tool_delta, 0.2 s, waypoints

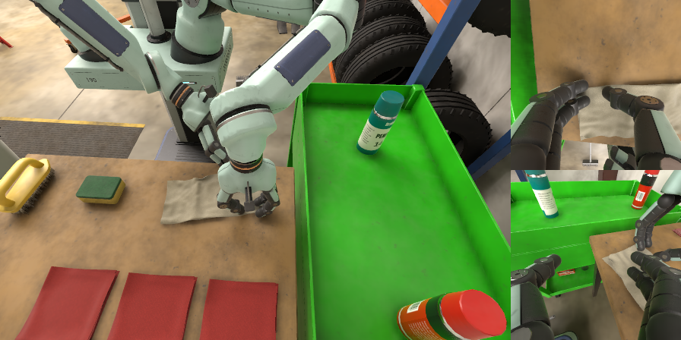R -42 481 453, 76 56 -32, -38 0 -92, 120, tips 0 -73 177, 15 70 178, -15 70 178. L -24 523 281, 0 100 0, -99 0 -14, 21, tips 0 22 176, 15 -22 178, -15 -21 178. Camera 1345, -2 80 60, 100 2 0

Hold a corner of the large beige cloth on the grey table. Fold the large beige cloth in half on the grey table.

R500500500500500500499t500501500i500500500m500500500 L511501502500501505501t500501500i500500500m500500500
